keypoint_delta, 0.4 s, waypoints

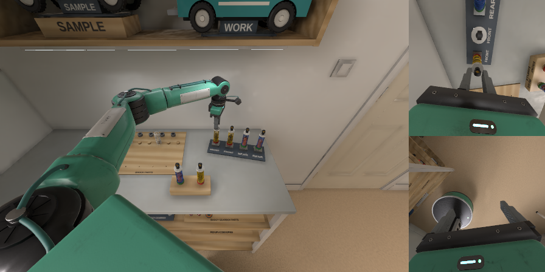R 550 510 6, 0 100 0, 86 0 -51, 110. L 65 492 650, 0 100 0, -33 0 -94, 25. Base. Head 31 41. Camera 655, 0 66 75, 100 0 0

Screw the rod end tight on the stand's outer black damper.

R500500500500500500500500500 L500500500509500522491500476 B500500500 E499500
